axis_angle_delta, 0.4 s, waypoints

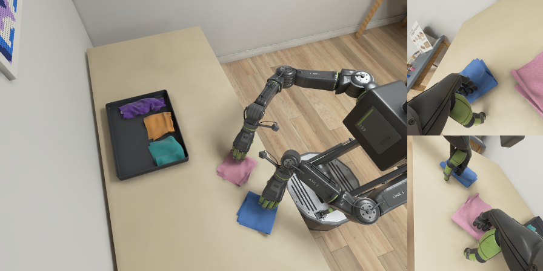R 594 -167 799, -5 -3 -100, 73 68 -6, 56, tips 15 11 124, 21 82 125, 4 82 125, -12 83 122, -26 81 111. L 593 52 799, -3 -4 -100, -76 -64 5, 56, tips 15 -12 124, 21 -82 125, 5 -82 125, -13 -82 122, -27 -84 109. Base. Camera 959 274 1835, -18 -49 -85, -94 34 0

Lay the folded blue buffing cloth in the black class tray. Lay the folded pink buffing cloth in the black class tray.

right position: -6.4 -0.3 -0.1; rotation: 0.01 -0.04 -1.00 26.7; gripper: 5.6; thumb: 0.0 0.0 0.0; index: 0.0 0.1 0.0; middle: 0.0 0.0 0.0; ring: 0.0 0.0 0.0; little: -0.1 0.3 -0.2
left position: -6.3 4.1 -0.1; rotation: 0.02 -0.05 -1.00 24.5; gripper: 5.6; thumb: 0.0 0.0 0.0; index: 0.0 0.1 0.1; middle: -0.2 0.0 0.0; ring: 0.0 0.0 0.0; little: 0.0 0.1 0.0
